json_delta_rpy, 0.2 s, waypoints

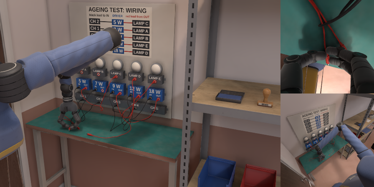R 651 -32 11, -7 -6 -100, 30 -95 4, 1, tips 0 -13 157, 15 5 159, -15 15 159. Base. Camera -707 -1167 817, 86 41 -32, 43 -90 0

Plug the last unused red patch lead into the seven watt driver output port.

{"arm": {"position": {"x": -0.6, "y": 0.9, "z": 24.9}, "rotation": {"roll": 0.0, "pitch": 0.0, "yaw": 0.1}, "thumb": {"thumb_x": 0.0, "thumb_y": 7.0, "thumb_z": -3.1}, "index": {"index_x": 0.0, "index_y": -6.1, "index_z": -2.2}, "middle": {"middle_x": 0.0, "middle_y": -6.8, "middle_z": -3.0}}}
